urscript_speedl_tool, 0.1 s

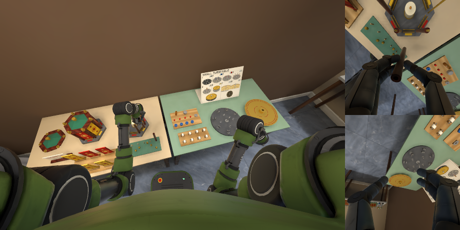R 437 663 239, 28 91 32, -75 0 66, 61, tips 0 -40 145, 12 38 147, -12 38 147. L -219 747 386, -2 100 -4, 51 4 86, 5, tips 0 10 144, 12 -13 146, -12 -12 146. Base. Head -3 60. Camera 1823, 0 87 50, 100 0 0

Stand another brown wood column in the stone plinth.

speedl(in_tool([0.000, 0.000, 0.000, 0.00, 0.00, 0.00]), a=5) # right
rq_move(131) # right
set_thumb([0.000, 0.000, 0.000]) # right
set_index([0.000, 0.000, 0.000]) # right
set_middle([0.000, 0.000, 0.000]) # right
speedl(in_tool([0.143, 0.096, -0.155, 0.00, 0.00, 0.00]), a=5) # left
rq_move(255) # left
set_thumb([0.000, 0.000, 0.000]) # left
set_index([0.000, 0.000, 0.000]) # left
set_middle([0.000, 0.000, 0.000]) # left
set_base([0.000, 0.000, 0.00])
set_head([0.00, 0.00])
